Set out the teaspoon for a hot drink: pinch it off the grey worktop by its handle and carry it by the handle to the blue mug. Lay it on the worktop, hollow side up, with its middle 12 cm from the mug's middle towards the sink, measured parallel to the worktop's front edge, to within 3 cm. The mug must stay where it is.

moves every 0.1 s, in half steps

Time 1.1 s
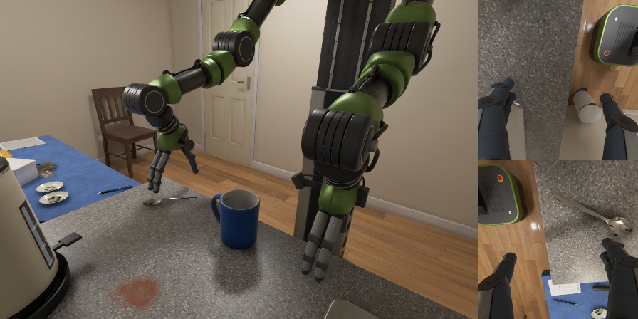C522 R455579413500600500438500421126t500425646i512574647m488574647e494492463 L542579345500600500562500579126t500575645i512426647m488426647e581492395

R502498503 L502498503
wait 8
R501496502498500501500t500501500i500499500m500499500
R493490493494504506500t500509500i500491500m500491500 L501498502497500502500
R485484484490510514500t500512500i500488500m500488500 L500500500493500504500
R476478473485518521500t500511500i500489500m500489500 L500504500489500509500
R474476469483524525500t500510499i500490499m500490499 L501506502486500511500
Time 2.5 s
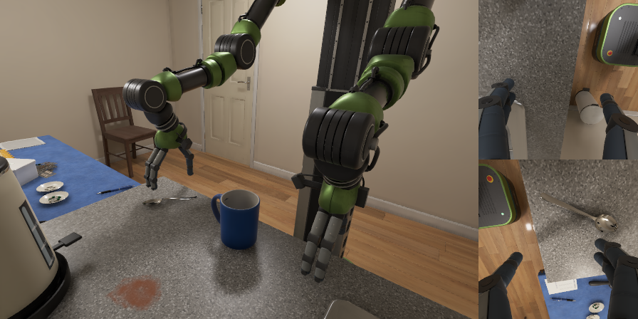C522 R453577411495600496436494424111t500435646i512563647m488563647e496494465 L542579345499600498562503579126t500575645i512426647m488426647e583495397

R474474469481530526500t500511500i500489500m500489500 L505506504482500513500
R476474473482534523500t500511500i500489500m500489500 L507504507482500513500
R478476476483538522500t500512500i500488500m500488500 L510504512482500513500
R480478480482540521500t500511497i500489496m500489496 L513504518484500512500
R485478484483540518500t500511492i500489491m500489491 L518504524484500512500
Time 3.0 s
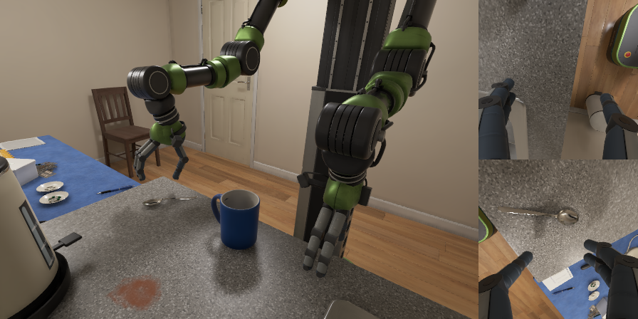C522 R446571403473595487421470447074t500453645i512545646m488545646e500499469 L543580346488598484560520577126t500575645i512426647m488426647e591505408

R487478487484540515500t500513485i500487484m500487484 L523502528484500512500
R492480491484540512500t500512487i500489488m500489488 L528502537482500513500
R496482493483542511500t500511492i500489493m500489493 L534500542484500512500
R498484497485544510500t500511497i500490498m500490498 L537498548484500512500
R500484496485544507500t500509499i500494499m500494499 L538496549486500511500
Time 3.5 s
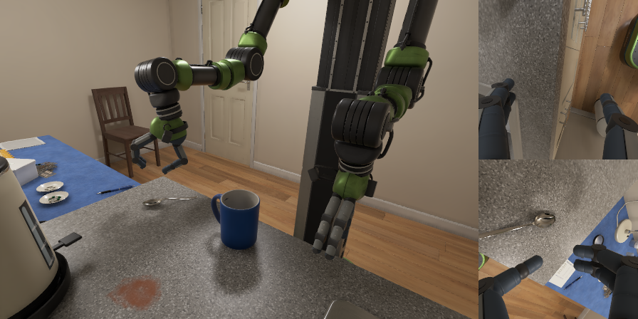C522 R444567401459590487412457479038t500472630i512527631m488527631e503503473 L549581353479594472558535574126t500575645i512426647m488426647e604514424

R503486498486544504500i500494499m500494499 L539494551488500510500
R506486498485544502500t500502498i500498499m500498499 L538492549489500509500
R510488501486544500500t500507496i500494498m500494498 L538490549491500508500
R513488501485542498500t500502499i500499500m500499500 L538488549493500507500
R514488500485542495500t500505498i500496499m500496499 L537484548492500505500
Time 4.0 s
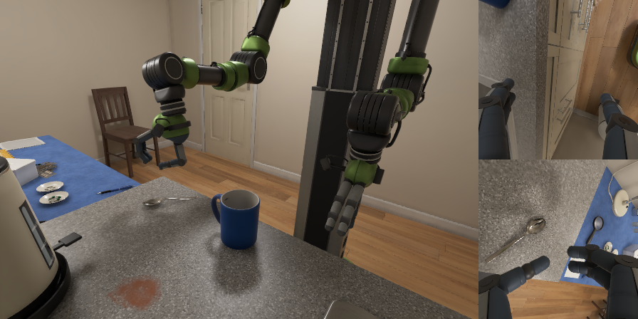C522 R445564400454589492411456514022t500481627i512520630m488520630e506506477 L557579364472589465555545570126t500575645i512426647m488426647e616519440

R518490503484544493500t500499502i500500501m500500501 L536482546490500506500
R520490502486544492500t500502500i500498500m500498500 L534480542490500506500
R523492502486542490500t500498502i500500501m500500501 L531480537493500507500
R524492501486542490500 L524480530494500506500
R526492500485542488500 L516484521
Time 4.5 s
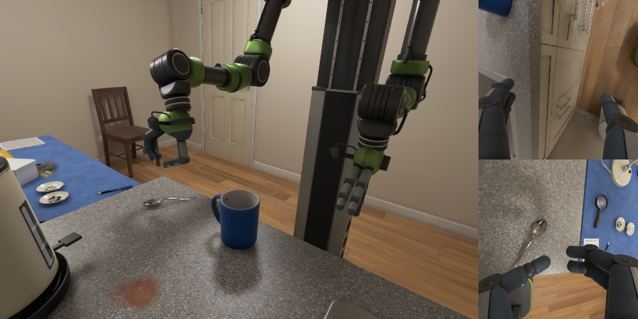C522 R449563401459591497419465547021t500480629i512519630m488519630e509508480 L564575372468585459553552567126t500575645i512426647m488426647e626519452

R528492499486542485500 L509490514497500502500
R529492498485540484500
R531490497487540482500
R533490496486540481500
R536488496487540480500
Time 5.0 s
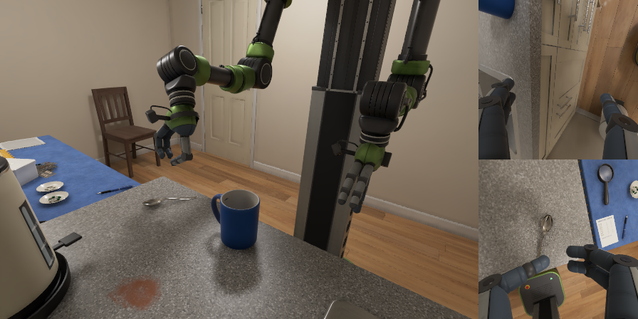C522 R456561400470595499435480574022t500480629i512519631m488519631e512510483 L565574374467585458552553567126t500575645i512426647m488426647e627519454

R536488494486538478500
R535486492486534478500
R532486494487530480500
R526488496489524483500
R519488497493518488500
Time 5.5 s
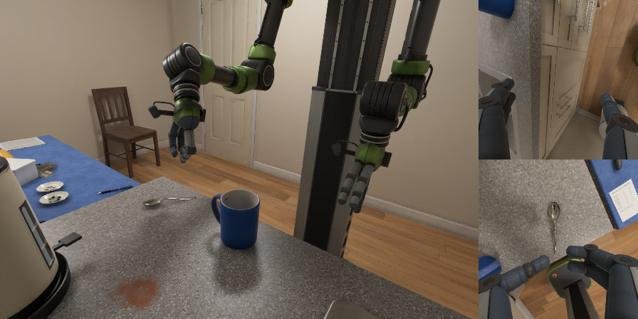C522 R463559398485599496455497589022t500480629i512519631m488519631e514512486 L565574374467585458552553567126t500575645i512426647m488426647e627519454

R512492497496512493500
hold
hold
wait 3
L502498503
R502498503
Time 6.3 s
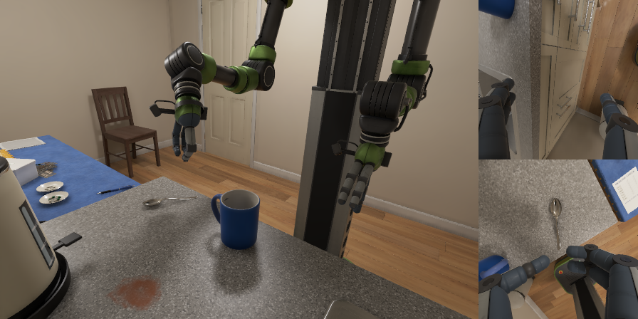C522 R465558397487599495460500591022t500480629i512519631m488519631e515512486 L565574374467585458552553567126t500575645i512426647m488426647e627519454

hold
hold
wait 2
R501506502e500508500 L501506502e498508497
R501522502e500522500 L501522502e498524497
R501540502e500540500 L501540502e498540497
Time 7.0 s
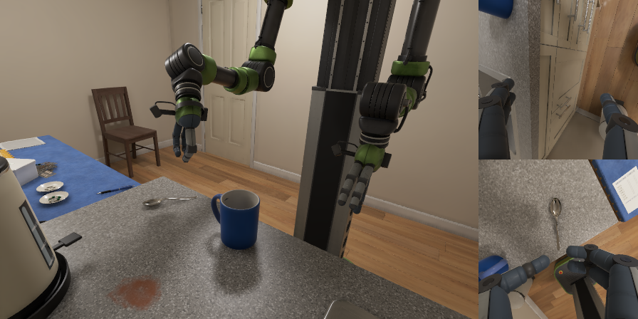C522 R465559397487599495459500591022t500480629i512519631m488519631e515514487 L565575374467585458552553567126t500575645i512426647m488426647e627520454

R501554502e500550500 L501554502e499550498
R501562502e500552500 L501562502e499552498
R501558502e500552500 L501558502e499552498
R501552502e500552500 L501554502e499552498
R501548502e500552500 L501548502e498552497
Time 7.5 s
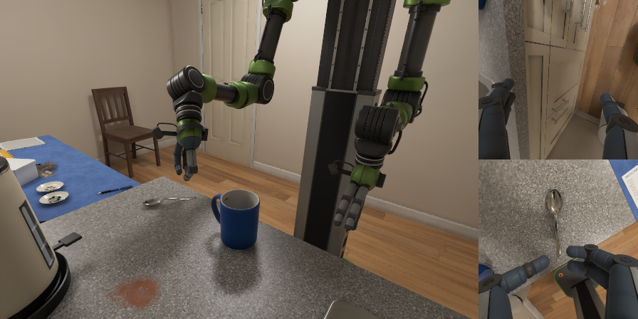C522 R465571397487599495459500591022t500480629i512519631m488519631e515525487 L565587374467585458552553567126t500575645i512426647m488426647e627532454

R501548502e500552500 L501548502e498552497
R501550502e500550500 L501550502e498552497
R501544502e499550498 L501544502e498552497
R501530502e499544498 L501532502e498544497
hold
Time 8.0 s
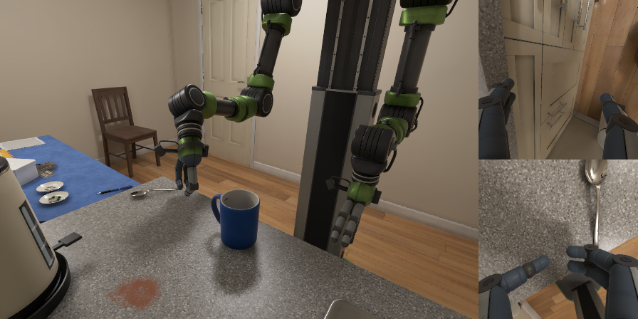C522 R465582397487599495459500591022t500480629i512519631m488519631e515536487 L565598374467585458552553567126t500575645i512426647m488426647e627543454

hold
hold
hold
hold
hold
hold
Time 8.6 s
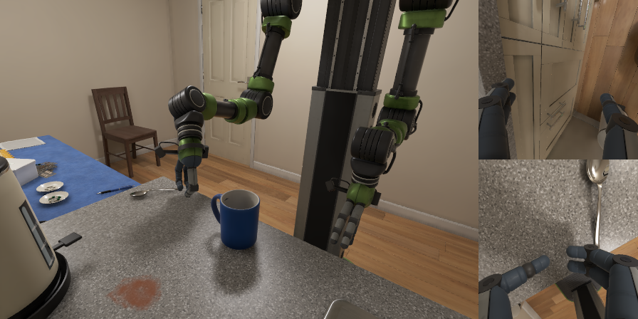C522 R465583397487599495459500591022t500480629i512519631m488519631e515538487 L565599374467585458552553567126t500575645i512426647m488426647e627544454

R489488512498498501500
R474476526498496501500
R451472545500494500500
R439480557500492500500 L501498502
R441496553500492500500
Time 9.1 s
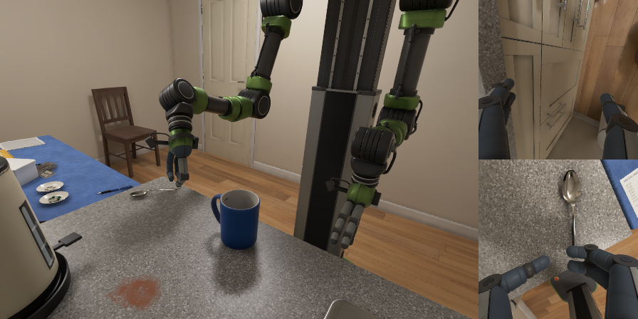C522 R456579405487599493456500590022t500480629i512519631m488519631e512538488 L565599374467585458552553567126t500575645i512426647m488426647e627544454

R455514540500494500500
R474522523
R489524512
hold
R502508503
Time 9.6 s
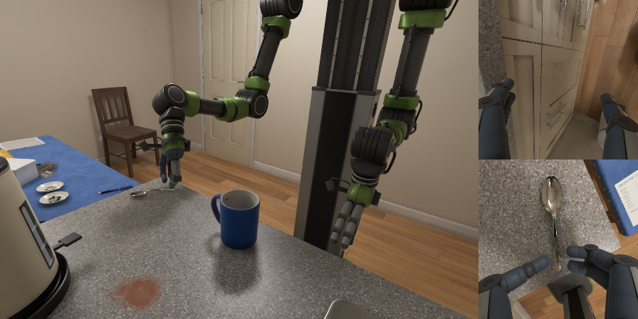C522 R452583409488599493454500589022t500480629i512519631m488519631e510537490 L565599374467585458552553567126t500575645i512426647m488426647e627544454

hold
hold
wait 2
R502500499
R502502499
R502506499
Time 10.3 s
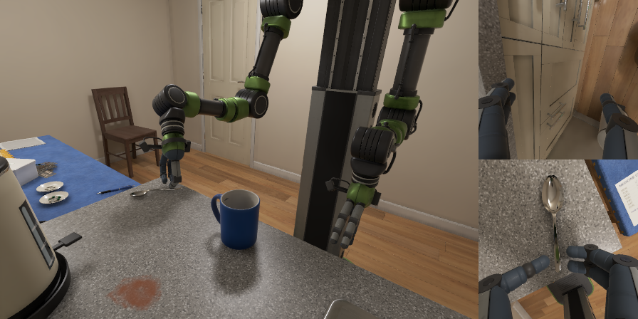C522 R452584409488599493454500589022t500480629i512519631m488519631e511538490 L565599374467585458552553567126t500575645i512426647m488426647e627544454

R503508501
R503510501
R503512501
R501512502
R501512502
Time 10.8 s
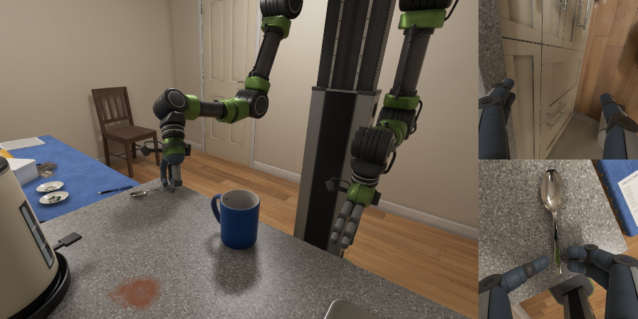C522 R452586409488599493454500589022t500480629i512519631m488519631e511538490 L565599374467585458552553567126t500575645i512426647m488426647e627544454

R501512502
R501514502
R501498502
Rt500499501
Rm500501501
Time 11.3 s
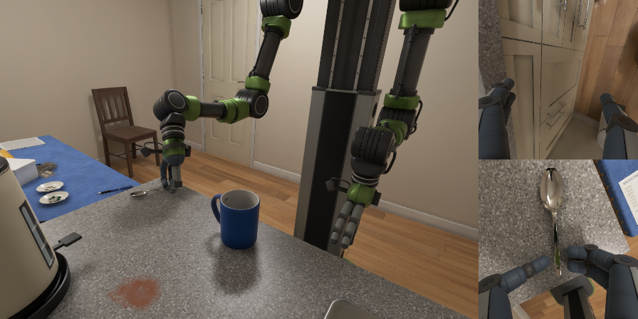C522 R452587409488599493454500589022t500480629i512519631m488519630e511538490 L565599374467585458552553567126t500575645i512426647m488426647e627544454

hold
hold
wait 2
R503500501t500504500i500496500m500496500
Rt500505500i500495500m500495500
Rt500505500i500495500m500495500
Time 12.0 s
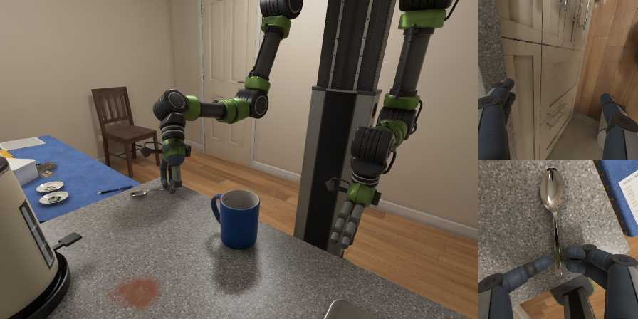C522 R452587409488599493454500589017t500482629i512517631m488517631e511538490 L565599374467585458552553567126t500575645i512426647m488426647e627544454

R501500502t500505500i500495500m500495500
Rt500505500i500495500m500495500
Rt500505500i500495500m500495500
Rt500505500i500495500m500495500
Rt500505500i500495500m500495500
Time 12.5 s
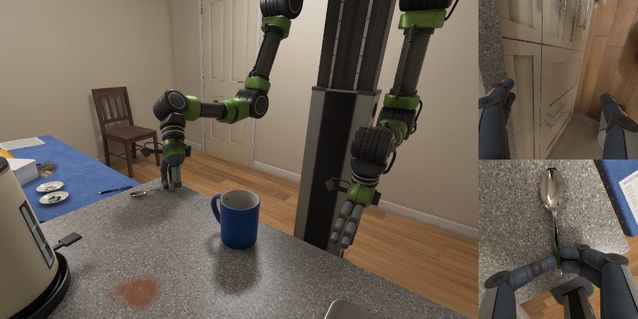C522 R452587409488599493454500589003t500490629i512510631m488510631e511538490 L565599374467585458552553567126t500575645i512426647m488426647e627544454

R501500502t500505500i500495500m500495500
Rt500500499i500499500m500499500
Rt500501498i500498498m500498498
Rt500502498
Rt500503499i500497498m500497498
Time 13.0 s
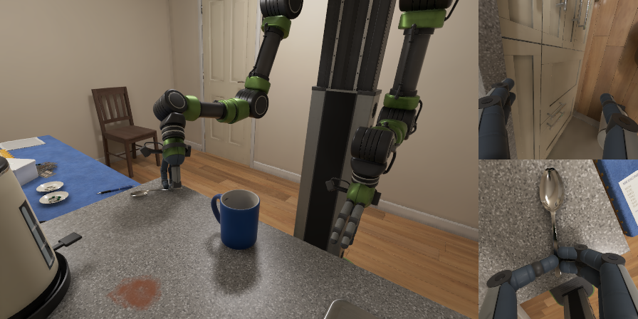C522 R452587409488599493454500589000t500492628i512508630m488508631e511538490 L565599374467585458552553567126t500575645i512426647m488426647e627544454

hold
hold
R501492502
R501484502
R501472502
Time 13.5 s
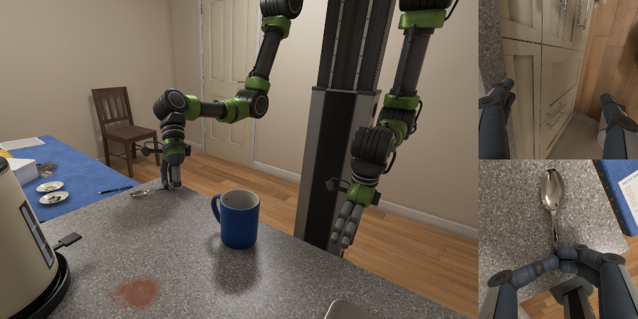C522 R452586409488599493454500589000t500492629i512508631m488508631e511538490 L565599374467585458552553567126t500575645i512426647m488426647e627544454

R501462502
R501452502
R501444502t500504498i500496498
R501444502
R500450500
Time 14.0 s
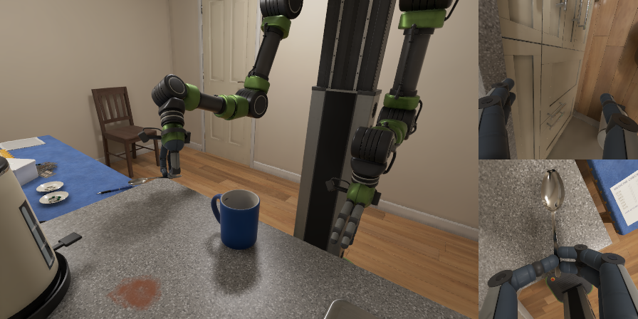C522 R452576409488599493454500589000t500492629i512507631m488508630e510537489 L565599374467585458552553567126t500575645i512426647m488426647e627544454

R501468502
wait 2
R501498502
hold
R503496498
R517484489
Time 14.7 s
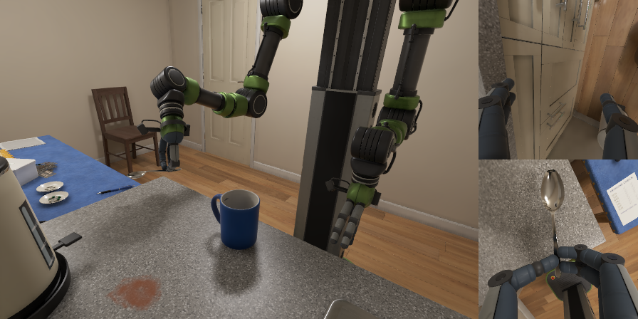C522 R452572409488599493454500589000t500492629i512507631m488508630e509537489 L565599374467585458552553567126t500575645i512426647m488426647e627544454

R533470477500502500500
R556454458
R574446444500504500500
R586446434500506500500
R591450431
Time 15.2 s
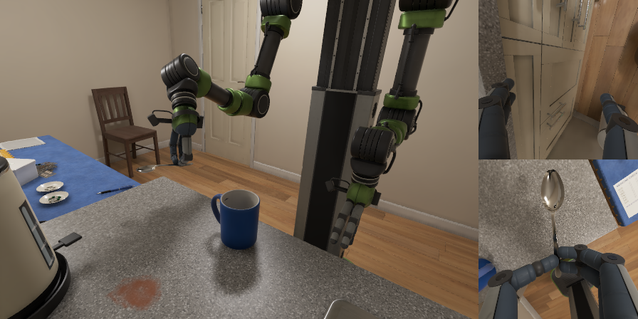C522 R464563399487599494456500590000t500492629i512507631m488508630e512536484 L565599374467585458552553567126t500575645i512426647m488426647e627544454

R593458430500506500500
R595462429
R596470428497506499500
R595472426
R598478427500506500500
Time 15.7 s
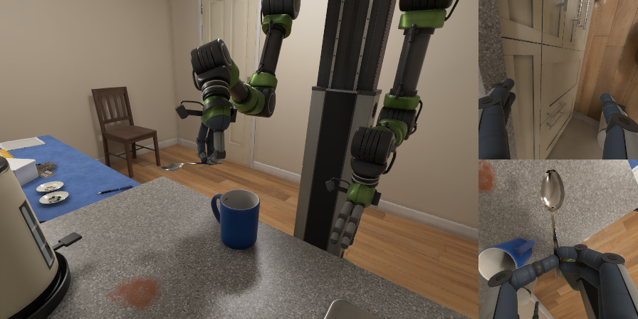C522 R482556384487599494460500592000t500492629i512507631m488508630e517533475 L565599374467585458552553567126t500575645i512426647m488426647e627544454

R598482427500506500500
R598488427500506500500
R597492425497506499500
R597500425497506499500
R598506427498506501500
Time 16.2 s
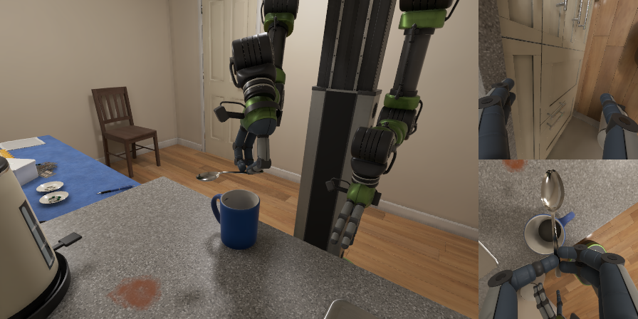C522 R504553367487599495464500593000t500492629i512507631m488508630e524528464 L565599374467585458552553567126t500575645i512426647m488426647e627544454

R596514428500506500500
R593524430500506500500
R588542433499508498500
R582560439497508499500
R566580451497506499500
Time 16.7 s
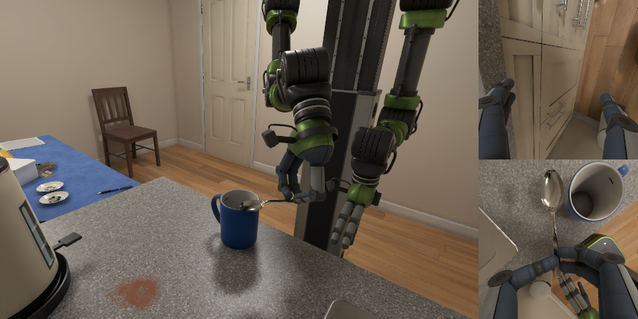C522 R527560349487599496470499595000t500492629i512507631m488508630e533521453 L565599374467585458552553567126t500575645i512426647m488426647e627544454

R550594464497504499500
R531598478
R519590488498502501500
R507572496
R503554501
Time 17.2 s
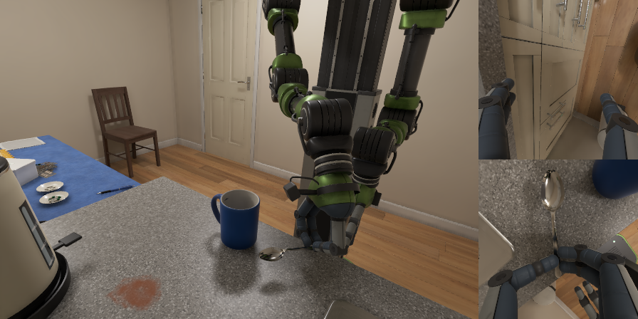C522 R534580343486599496472499596000t500492629i512507631m488508630e536516448 L565599374467585458552553567126t500575645i512426647m488426647e627544454

R499536503
R500524504
R499514503
R499510503
hold
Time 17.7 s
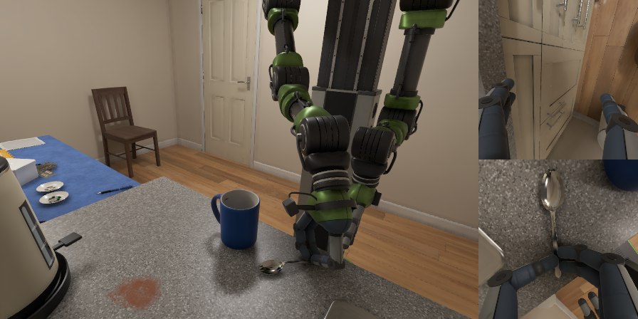C522 R534587343486599496472500596000t500492629i512507631m488508631e536516448 L565599374467585458552553567126t500575645i512426647m488426647e627544454

hold
hold
Rt500503498i500497498
Rt500498499i500503499m500502499
Rt500491500i500509500m500508500
Rt500489501i500510500m500510500
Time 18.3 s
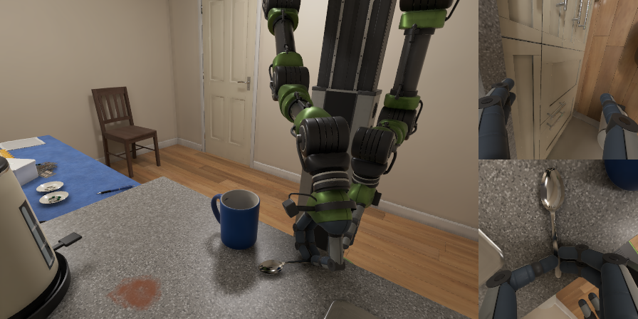C522 R534587343486599496472500596003t500490628i512510630m488510630e536516448 L565599374467585458552553567126t500575645i512426647m488426647e627544454

Rt500490502i500508501
Rt500494501m500506501
Rt500496501m500503501
Rt500497501m500501500
R499494503
R499482503
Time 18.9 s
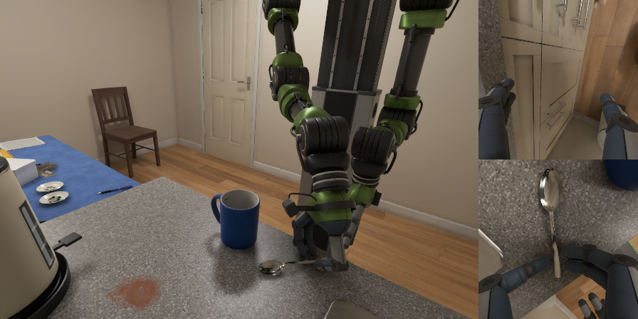C522 R534587343486599496472500596021t500480629i512518631m488518630e536516448 L565599374467585458552553567126t500575645i512426647m488426647e627544454

R500458504t500492500i500507500m500507500
R502428506t500494500
R505404511t500496500i500506500
R508394516
R513396520
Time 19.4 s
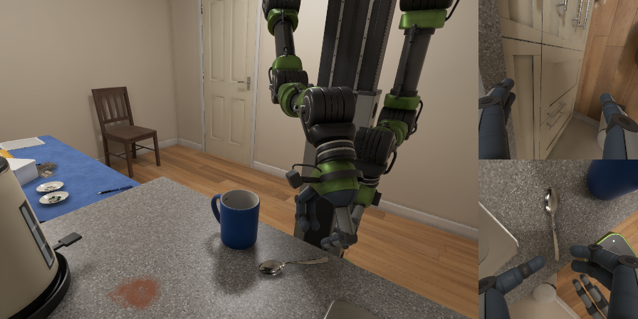C522 R535571344486599495472501596034t500474630i512524631m488525630e536518450 L565599374467585458552553567126t500575645i512426647m488426647e627544454

R515406524
R518422524
R515440524
R512460519
R506480513
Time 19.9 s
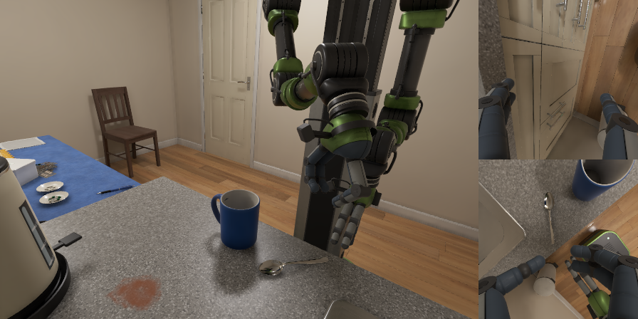C522 R538555349486599496472500596034t500474630i512525631m488525630e538520452 L565599374467585458552553567126t500575645i512426647m488426647e627544454

hold
hold
hold
R499498503
hold
